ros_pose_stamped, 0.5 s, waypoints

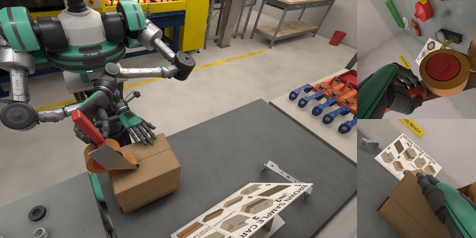R 374 86 139, 44 10 -89, 87 21 45, 27, tips 55 104 74, 27 143 97, 5 149 108, -18 145 98, -40 125 83. L 499 -74 365, 97 4 -24, 1 98 21, 16, tips 12 -35 124, 21 -66 124, 4 -67 125, -13 -68 122, -29 -69 109. Base. Camera 895 -70 796, -60 39 -70, 49 87 7
right_pose: {position: {x: 0.3736, y: 0.0858, z: 0.1389}, orientation: {x: 0.601, y: 0.764, z: 0.180, w: 0.148}}
right_gripper: {position: 0.0272}
right_thumb: {thumb_x: 0.0553, thumb_y: 0.1039, thumb_z: 0.0743}
right_index: {index_x: 0.0270, index_y: 0.1434, index_z: 0.0968}
right_middle: {middle_x: 0.0047, middle_y: 0.1489, middle_z: 0.1076}
right_ring: {ring_x: -0.0182, ring_y: 0.1453, ring_z: 0.0975}
right_little: {little_x: -0.0400, little_y: 0.1252, little_z: 0.0826}
left_pose: {position: {x: 0.4985, y: -0.0736, z: 0.3646}, orientation: {x: 0.069, y: 0.784, z: 0.078, w: 0.612}}
left_gripper: {position: 0.0164}
left_thumb: {thumb_x: 0.0123, thumb_y: -0.0349, thumb_z: 0.1241}
left_index: {index_x: 0.0213, index_y: -0.0657, index_z: 0.1243}
left_middle: {middle_x: 0.0044, middle_y: -0.0669, middle_z: 0.1247}
left_ring: {ring_x: -0.0126, ring_y: -0.0681, ring_z: 0.1215}
left_little: {little_x: -0.0286, little_y: -0.0686, little_z: 0.1092}
base: {forward: 0.0000, left: 0.0000, turn_left: 0.000}

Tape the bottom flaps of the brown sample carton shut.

right_pose: {position: {x: 0.3726, y: 0.0850, z: 0.1125}, orientation: {x: 0.602, y: 0.765, z: 0.176, w: 0.147}}
right_gripper: {position: 0.0174}
right_thumb: {thumb_x: 0.0557, thumb_y: 0.1036, thumb_z: 0.0747}
right_index: {index_x: 0.0269, index_y: 0.1432, index_z: 0.0970}
right_middle: {middle_x: 0.0041, middle_y: 0.1520, middle_z: 0.1032}
right_ring: {ring_x: -0.0172, ring_y: 0.1457, ring_z: 0.0965}
right_little: {little_x: -0.0399, little_y: 0.1253, little_z: 0.0826}
left_pose: {position: {x: 0.4998, y: -0.0733, z: 0.3618}, orientation: {x: 0.063, y: 0.787, z: 0.071, w: 0.610}}
left_gripper: {position: 0.0010}
left_thumb: {thumb_x: 0.0286, thumb_y: -0.0671, thumb_z: 0.1089}
left_index: {index_x: 0.0214, index_y: -0.0577, index_z: 0.1221}
left_middle: {middle_x: 0.0043, middle_y: -0.0571, middle_z: 0.1216}
left_ring: {ring_x: -0.0122, ring_y: -0.0610, ring_z: 0.1195}
left_little: {little_x: -0.0288, little_y: -0.0647, little_z: 0.1091}
base: {forward: 0.0001, left: 0.0000, turn_left: 0.000}
